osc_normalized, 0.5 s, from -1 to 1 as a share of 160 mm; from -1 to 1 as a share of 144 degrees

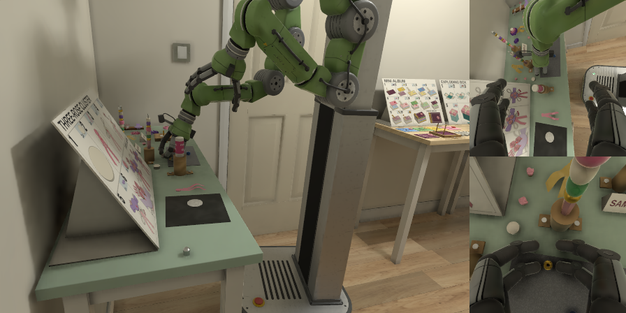R 496 5 10, 44 17 -88, 35 -94 0, 22, tips 18 -19 131, 18 19 131, -18 19 130, -18 -19 130. L 335 124 253, 38 -44 -81, -93 -16 -34, 126, tips 18 74 147, 18 -74 147, -18 -74 147, -18 74 147. Base. Camera 336 1015 378, -8 -94 -33, -100 7 4

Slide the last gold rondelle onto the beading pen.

[0.000, 0.000, 0.000, 0.000, 0.000, 0.000, 0.85, 0.000, 0.040, 0.000, 0.000, -0.043, 0.000, 0.000, -0.037, 0.004, 0.000, 0.039, 0.004, 0.000, 0.000, 0.000, 0.000, 0.000, 0.000, -1.00, 0.000, 0.000, 0.000, 0.000, 0.000, 0.000, 0.000, 0.000, 0.000, 0.000, 0.000, 0.000, 0.000, 0.000, 0.000]
